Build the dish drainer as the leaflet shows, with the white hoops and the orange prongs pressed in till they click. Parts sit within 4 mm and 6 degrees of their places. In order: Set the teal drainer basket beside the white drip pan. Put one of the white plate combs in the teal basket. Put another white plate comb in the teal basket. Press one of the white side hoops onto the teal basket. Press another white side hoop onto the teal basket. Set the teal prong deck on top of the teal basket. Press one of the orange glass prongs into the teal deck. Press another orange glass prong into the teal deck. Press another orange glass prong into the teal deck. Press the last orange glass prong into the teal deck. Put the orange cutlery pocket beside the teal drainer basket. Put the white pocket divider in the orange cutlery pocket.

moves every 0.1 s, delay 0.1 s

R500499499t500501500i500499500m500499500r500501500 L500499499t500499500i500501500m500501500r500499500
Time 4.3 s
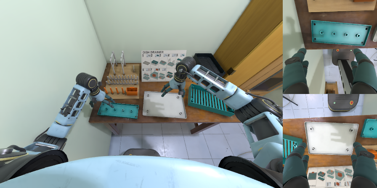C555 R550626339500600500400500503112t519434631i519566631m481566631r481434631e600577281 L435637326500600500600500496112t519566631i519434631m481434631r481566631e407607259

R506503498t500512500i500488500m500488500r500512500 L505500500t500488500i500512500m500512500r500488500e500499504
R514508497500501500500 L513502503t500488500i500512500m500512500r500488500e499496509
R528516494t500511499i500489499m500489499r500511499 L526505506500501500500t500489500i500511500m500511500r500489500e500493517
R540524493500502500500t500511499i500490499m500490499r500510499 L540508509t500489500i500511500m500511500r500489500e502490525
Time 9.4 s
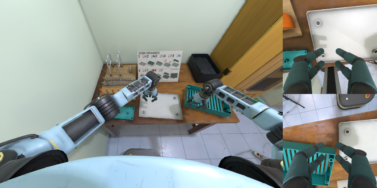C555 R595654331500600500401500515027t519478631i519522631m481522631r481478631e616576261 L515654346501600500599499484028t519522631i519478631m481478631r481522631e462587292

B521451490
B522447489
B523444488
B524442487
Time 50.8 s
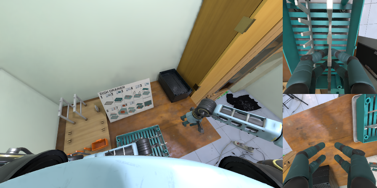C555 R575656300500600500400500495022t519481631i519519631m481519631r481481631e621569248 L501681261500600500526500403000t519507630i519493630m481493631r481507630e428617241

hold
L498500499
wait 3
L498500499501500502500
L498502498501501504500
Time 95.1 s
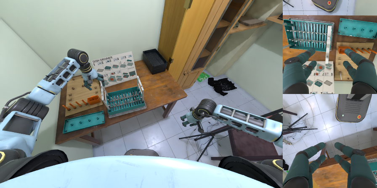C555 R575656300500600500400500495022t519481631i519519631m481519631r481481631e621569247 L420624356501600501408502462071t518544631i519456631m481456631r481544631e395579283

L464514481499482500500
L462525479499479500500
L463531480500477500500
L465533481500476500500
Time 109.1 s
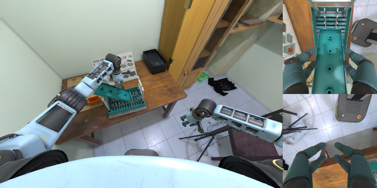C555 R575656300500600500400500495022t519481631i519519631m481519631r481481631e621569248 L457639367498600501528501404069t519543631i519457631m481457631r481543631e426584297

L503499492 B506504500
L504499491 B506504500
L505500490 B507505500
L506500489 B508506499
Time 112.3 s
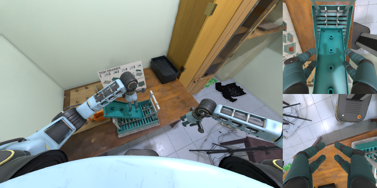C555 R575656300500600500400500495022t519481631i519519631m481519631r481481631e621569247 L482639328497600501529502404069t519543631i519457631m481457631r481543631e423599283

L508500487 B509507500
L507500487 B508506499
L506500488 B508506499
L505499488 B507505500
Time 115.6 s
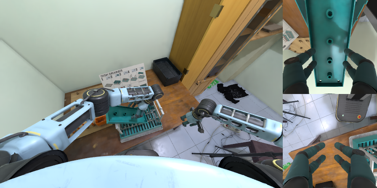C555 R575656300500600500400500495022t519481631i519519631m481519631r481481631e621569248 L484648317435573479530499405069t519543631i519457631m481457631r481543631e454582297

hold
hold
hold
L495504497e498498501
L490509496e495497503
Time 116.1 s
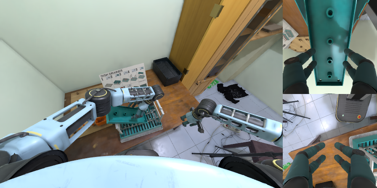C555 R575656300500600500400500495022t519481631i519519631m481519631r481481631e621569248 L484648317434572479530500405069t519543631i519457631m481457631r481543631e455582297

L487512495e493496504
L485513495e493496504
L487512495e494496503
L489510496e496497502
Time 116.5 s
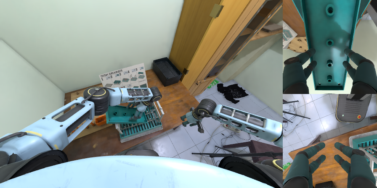C555 R575656300500600500400500495022t519481631i519519631m481519631r481481631e621569248 L480652316434572479530500405069t519543631i519457631m481457631r481543631e453581298

L493506497e498497502
L495503498e500496502
hold
hold
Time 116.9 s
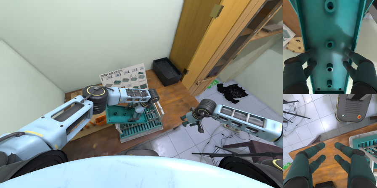C555 R575656300500600500400500495022t519481631i519519631m481519631r481481631e621569248 L478655315434572479530500405069t519543631i519457631m481457631r481543631e452580299

hold
hold
Lt500512500i500488500m500488500r500512500
Lt500515500i500485500m500485500r500515500
hold
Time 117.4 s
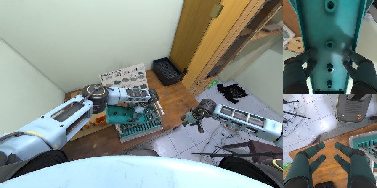C555 R575656300500600500400500495022t519481631i519519631m481519631r481481631e621569248 L478655315434572479530500405074t519546631i519455631m481455631r481545631e452580299

Lt500510499i500489499m500489499r500510499
Lt500512498i500487498m500487498r500512499
Lt500513497i500484497m500485497r500513498
Lt500515497i500482497m500483497r500515498
Lt500516496i500480496m500480496r500516496
Lt500518495i500478495m500479495r500517495
Lt500519495i500476494m500477494r500519495
Lt500521494i500475493m500475493r500521494
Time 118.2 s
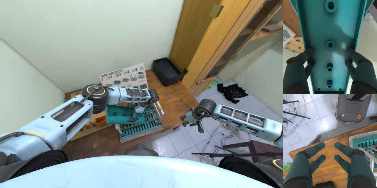C555 R575656300500600500400500495022t519481631i519519631m481519631r481481631e621569248 L478655315434572479530500405082t519550633i519452634m481452634r481550633e452579299

Lt500522493i500473492m500473492r500522493
Lt500523492i500471490m500471490r500523492
Lt500525491i500469489m500469489r500525491
Lt500526491i500467488m500468488r500527491
Lt500528490i500465487m500466487r500528490
Lt500529489i500464486m500464486r500529489
L498495498500500499500t500530488i500462484m500462484r500531488
L499488498t500532487i500460483m500460483r500532487e495490505
L499483499500500497500t500533487i500458482m500459482r500533487e493483509
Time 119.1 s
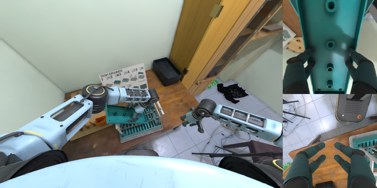C555 R575656300500600500400500495022t519481631i519519631m481519631r481481631e621569247 L478654315434573480529500404082t519551632i519453633m481453633r481551632e451579299

L500480499501500496500t500534486i500456480m500456480r500534486e492478511
L500481498502500495500t500535486i500454479m500455479r500536486e489479510
L501482498502501494500t500536485i500452477m500453477r500537484e489480509
L500485498502500494500i500451476m500451476r500538484e488483507
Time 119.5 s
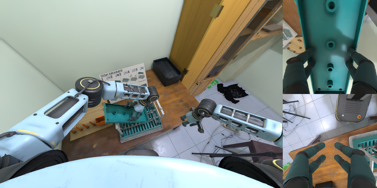C555 R575656300500600500400500495022t519481631i519519631m481519631r481481631e621569247 L478648314438576481529500404082t519551632i519453633m481453633r481551633e448573303

L501487499502500493500t500537484i500449474m500450475r500539482
L500487499503500492500r500540481
L501486499503500490500m500449474r500541480
L501484499504500488500r500542479
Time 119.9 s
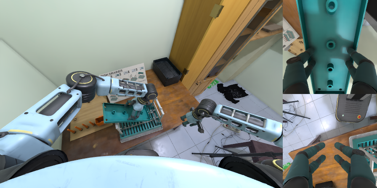C555 R575656300500600500400500495022t519481631i519519631m481519631r481481631e621569247 L479644314444582484529500404082t519551632i519453633m481453633r481551632e443568305

L502484500504500487500t499538484r500543479
L501486500503500488500r500544478
L501488500503500490500r500545477
L500491499502500492500r500546476
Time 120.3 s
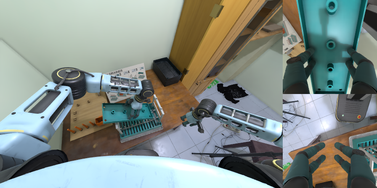C555 R575656300500600500400500495022t519481631i519519631m481519631r481481631e621569247 L480640315457589488528500404082t519551633i519453633m481453633r481551632e435564306

L500492499502500493500
L501492500502500492500r500546475
L501491500503500490500t500537483r500546475
L502489500504499488500
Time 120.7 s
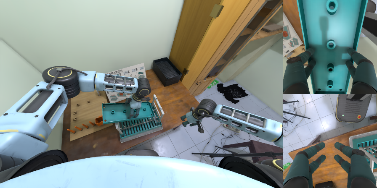C555 R575656300500600500400500495022t519481631i519519631m481519631r481481631e621569247 L481637315465593490528500404082t519552633i519454633m481454633r481552632e429562306

L503487500504500487500
L503488500504500488500e479499495
L502490499503500489500
L502493499502500491500
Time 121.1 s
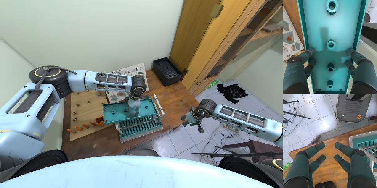C555 R575656300500600500400500495022t519481631i519519631m481519631r481481631e621569247 L482634315479598494529501404082t519552633i519454633m481454633r481552632e422561304

L503494500502500492500
L504495501502500493500r500546475
L506495501502500492500
L507495501503500492500
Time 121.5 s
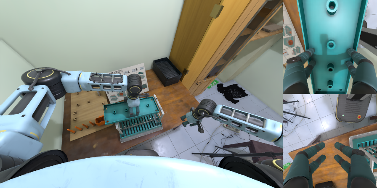C555 R575656300500600500400500495022t519481631i519519631m481519631r481481631e621569247 L484633316488599497529500404082t519552633i519454633m481454633r481552632e417561303

L508496502503500492500
L510498502502500493500
L513501503501500494500
L514504503
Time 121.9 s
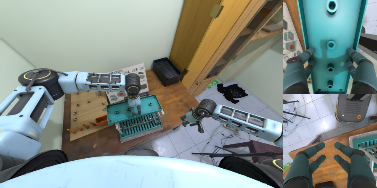C555 R575656300500600500400500495022t519481631i519519631m481519631r481481631e621569247 L487632317497600499529500404082t519552633i519454633m481454633r481552632e415562302

L514506503501500498500
L509505502m500448475
L504502501
hold
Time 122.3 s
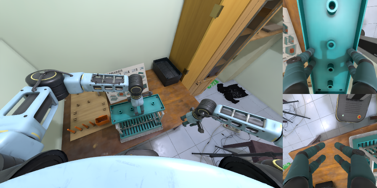C555 R575656300500600500400500495022t519481631i519519631m481519631r481481631e621569247 L492634318499600500529500404082t519552633i519454633m481454633r481552632e418563303

hold
hold
L499503499501499500500
L499507500
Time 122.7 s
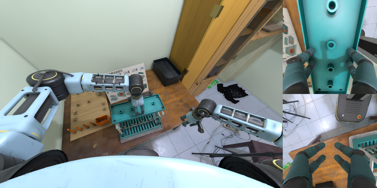C555 R575656300500600500400500495022t519481631i519519631m481519631r481481631e621569247 L492634318500600500529500404082t519552633i519454633m481454633r481552632e419564303

L499510500
L499510500
L499510499
L499508499
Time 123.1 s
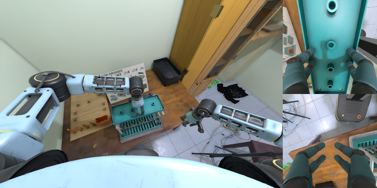C555 R575656300500600500400500495022t519481631i519519631m481519631r481481631e621569247 L492637319499600501530501404082t519552633i519454633m481454633r481552632e419565303

L499505499
hold
hold
L499500499t500517494i500476492m500476492r500521492
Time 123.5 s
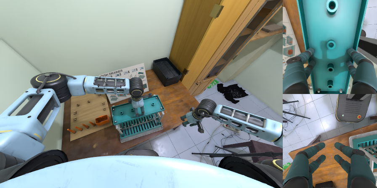C555 R575656300500600500400500495022t519481631i519519631m481519631r481481631e621569248 L492639319500600501530501404082t519552633i519454633m481454633r481552632e419566303

L499499499t500498498i500497497m500497497r500498498
L499499499501500500500t500494498i500497498m500496498r500493499
Lt500492499i500502499m500501499r500497499
Lt500496500i500504500m500504500r500495500
Lt500493500i500512500m500512500r500488500
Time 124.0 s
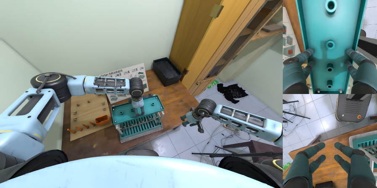C555 R575656300500600500400500495022t519481631i519519631m481519631r481481631e621569248 L492639319500600501530501404077t519547631i519453631m481453631r481547631e419566303

Lt500477497i500535494m500535494r500464494
Lt500499500i500502500m500502500r500498500
L499495499t500495500i500503500m500503500r500497500
L499486499t500498501i500500501m500500501r500500501
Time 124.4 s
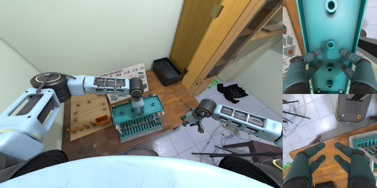C555 R575656300500600500400500495022t519481631i519519631m481519631r481481631e621569248 L492639319500600501530501404041t519532630i519474630m481474630r481526630e419566303

L498474499t500486498i500517497m500517497r500482497
L497463499t500497500i500504500m500504500r500496500e494482502
L493460499t500500501i500497501m500497501r500503501e491479501
L485463499500501500500t500503501
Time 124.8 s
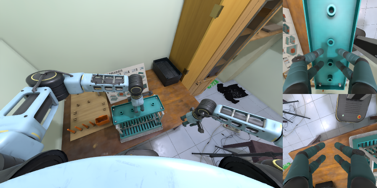C555 R575656300500600500400500495022t519481631i519519631m481519631r481481631e621569247 L492632319500600502530502404031t519526630i519478630m481478630r481522630e418563303

L472472500
L458482500499502500500m500498500
L445493501499503500500
L438502501499504500500
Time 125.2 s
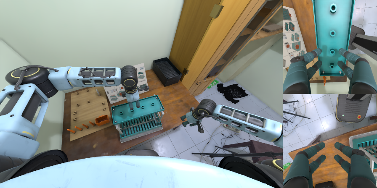C555 R575656300500600500400500495022t519481631i519519631m481519631r481481631e621569248 L484622319500600502528502404041t519529631i519472631m481471631r481529631e410558301

L436509501
L439514500500503501500e457498466
L447514500500503501500e466496470
L457512500500503501500e475499475
